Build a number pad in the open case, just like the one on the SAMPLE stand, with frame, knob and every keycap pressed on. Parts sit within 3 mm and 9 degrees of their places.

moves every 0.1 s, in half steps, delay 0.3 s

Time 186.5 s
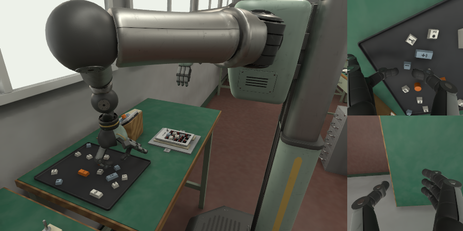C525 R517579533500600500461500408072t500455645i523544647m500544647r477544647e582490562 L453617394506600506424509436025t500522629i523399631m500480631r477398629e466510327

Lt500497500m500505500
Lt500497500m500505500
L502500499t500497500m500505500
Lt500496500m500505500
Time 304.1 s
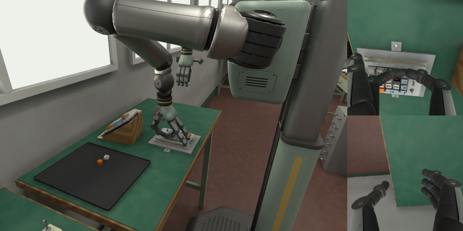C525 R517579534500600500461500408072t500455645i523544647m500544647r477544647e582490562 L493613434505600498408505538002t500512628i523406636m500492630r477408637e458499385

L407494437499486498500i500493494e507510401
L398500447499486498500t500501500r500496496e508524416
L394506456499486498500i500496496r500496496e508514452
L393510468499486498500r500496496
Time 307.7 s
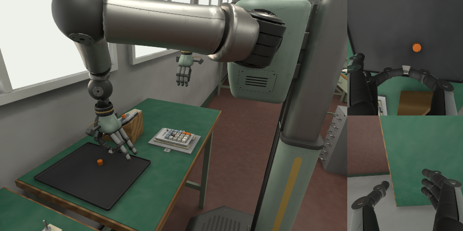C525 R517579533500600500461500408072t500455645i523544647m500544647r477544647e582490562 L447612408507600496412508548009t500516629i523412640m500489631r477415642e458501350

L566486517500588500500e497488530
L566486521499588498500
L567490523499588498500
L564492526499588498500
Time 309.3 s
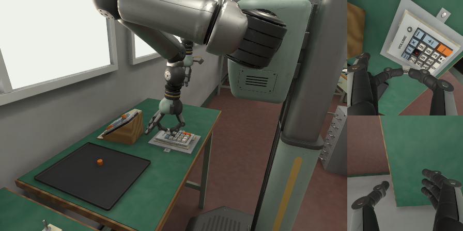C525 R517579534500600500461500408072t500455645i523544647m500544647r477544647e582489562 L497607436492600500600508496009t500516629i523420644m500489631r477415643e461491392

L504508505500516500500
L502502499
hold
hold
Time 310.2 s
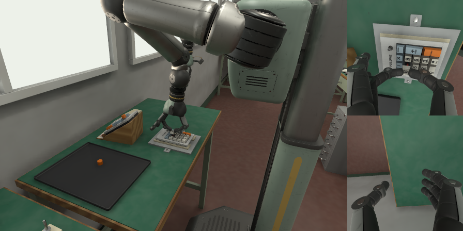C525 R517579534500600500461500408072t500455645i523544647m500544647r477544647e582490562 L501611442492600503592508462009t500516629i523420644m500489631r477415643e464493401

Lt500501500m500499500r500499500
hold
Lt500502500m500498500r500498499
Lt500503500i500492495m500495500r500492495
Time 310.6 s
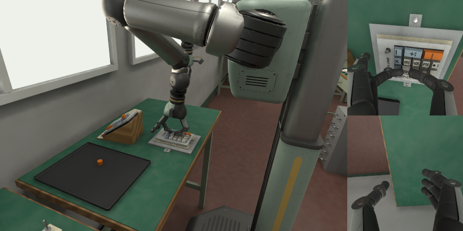C525 R517579534500600500461500408072t500455645i523544647m500544647r477544647e582490562 L501613442492600503592508462009t500516629i523420644m500489631r477416643e464495402

Lt500502500i500487492r500490493
L501494497t500501500i500486492r500492495
L501490497t500496500i500483488m500503500r500487490
L500488500498500496500t500493500m500505500
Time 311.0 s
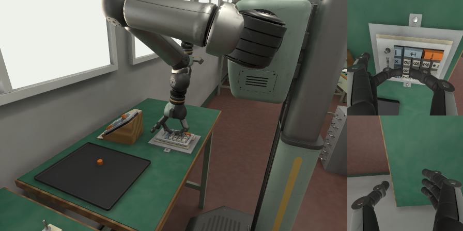C525 R517579534500600500461500408072t500455645i523544647m500544647r477544647e582490562 L501613442492600503592508462012t500517629i523419644m500487631r477414642e464495402

L498488501499500494500t500494500m500505500
L499492498500500496500t500495500m500505500
L500498496499500498500t500496500m500505500
Lm500505500
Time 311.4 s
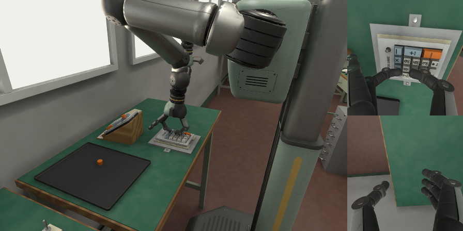C525 R517579534500600500461500408072t500455645i523544647m500544647r477544647e582490562 L501612442493600502592507462011t500516629i523400632m500487631r477401632e464494401

Lt500496500m500505500
Lt500496500
Lt500499499m500502499
L501502497t500498498i500502502m500504497r500503502
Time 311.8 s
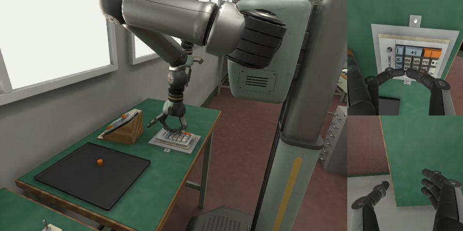C525 R517579534500600500461500408072t500455645i523544647m500544647r477544647e582490562 L501611442495600502592505462000t500511630i523398629m500493631r477398629e463493400

L501508497t500498498i500504503m500505497r500505504
L501512497i500505504r500506505
L501514497i500504503r500506504
L502516499i500506504r500506504
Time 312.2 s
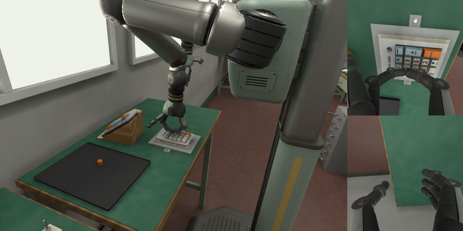C525 R517579534500600500461500408072t500455645i523544647m500544647r477544647e582490562 L501612442495600502592505462000t500509629i523398630m500495631r477399631e463494400

L502518499i500506504r500505504
L501518497t500497499i500506504m500506497r500503503
L499516498i500506504r500506504
Lt500497500i500507504m500507498r500507504
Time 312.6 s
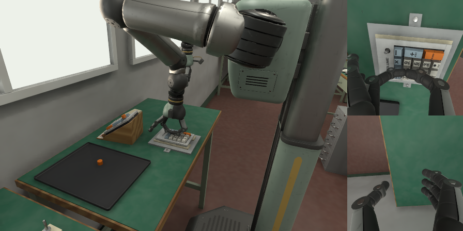C525 R517579533500600500461500408072t500455645i523544647m500544647r477544647e582489562 L501614442495600502592505462000t500508628i523405635m500495630r477407636e463496400

Li500507504
Li500507504r500507504
L495506489500498500500t500498501i500503502m500505499r500503502
L487492473500496500500t500504502i500493496m500497501r500494496
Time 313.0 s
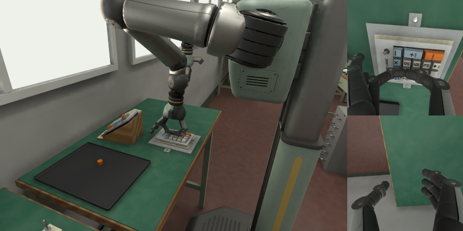C525 R517579533500600500461500408072t500455645i523544647m500544647r477544647e582489562 L501615442495600502592505461000t500508626i523412640m500495628r477413641e463497400

L469480446501480502500t500511502i500487492m500488501r500487491
L450472422501454502500t500513502i500487491m500485501r500484489
L437474408501438502500t500511501i500489492
L426482409501434502500i500492493r500493494
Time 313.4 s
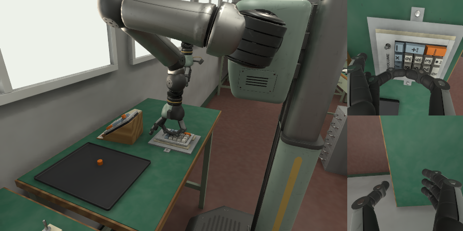C525 R517579534500600500461500408072t500455645i523544647m500544647r477544647e582490562 L500614440495600502593505463000t500509628i523415641m500495630r477416642e462496398

L417490418501434502500r500496496e491512368
L412494425501434502500e500530373
L406498430498434501500e507534387
L403502438498434501500i500500501r500499500
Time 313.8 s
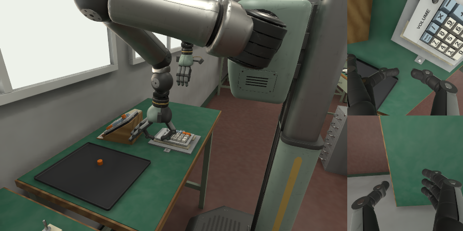C525 R517578533500600500461500408072t500455645i523544647m500544647r477544647e582490562 L484609420494600500599506509023t500521629i523400631m500480631r477400631e458492374

L398506447499434503500i500500501
L394508456499434503500i500500501
L396510466499436503500
L403514474499440503500
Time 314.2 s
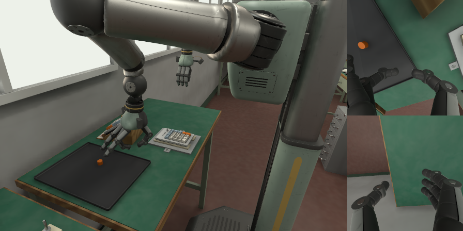C525 R517579533500600500461500408072t500455645i523544647m500544647r477544647e582490562 L463609406495600496582507556025t500522629i523397629m500480631r477397628e459498349

L424518486499454503500i500499499
L450520493498468501500
L477514498498484501500
L493504499501494502500
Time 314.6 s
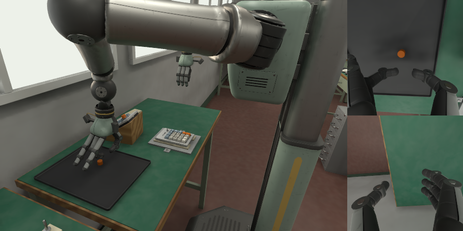C525 R517579533500600500461500408072t500455645i523544647m500544647r477544647e582490562 L441612399496600493548508587025t500522629i523399631m500480631r477397629e460501343

hold
hold
hold
L501514502
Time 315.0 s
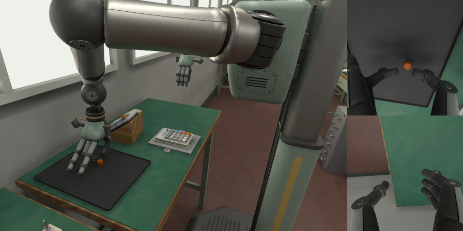C525 R517579533500600500461500408072t500455645i523544647m500544647r477544647e582490562 L436615398497600492538508592025t500522629i523399630m500480631r477397629e459503346

L499526503t500498500m500502500
L500524500t500495500m500505500
L502516499t500495500
Lt500496500m500505500
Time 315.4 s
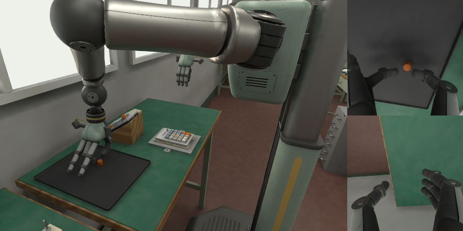C525 R517579533500600500461500408072t500455645i523544647m500544647r477544647e582490562 L436617399497600492539508592025t500522629i523399630m500480631r477397629e459504346

Lt500497500m500505500
Lt500497500m500505500
Lt500501499m500501499
Lt500499498i500501500m500504497r500502501
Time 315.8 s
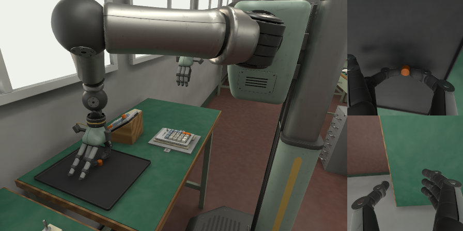C525 R517579533500600500461500408072t500455645i523544647m500544647r477544647e582490562 L436620399497600492539509592016t500518629i523399630m500485631r477397629e459506347

Lt500498497i500505504m500506496r500506505
Li500507506m500505497r500506505
Lt500497499i500506504m500504499r500506505
Lt500496499i500503502r500506505
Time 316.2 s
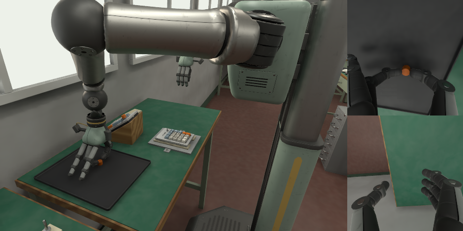C525 R517579533500600500461500408072t500455645i523544647m500544647r477544647e582490562 L435620399497600492539508592014t500518629i523399631m500486630r477398630e459506347

L502498499i500503502m500505499r500507505
L502494499i500506504r500507505
L509478500t500496498m500506498
L522462505r500505503
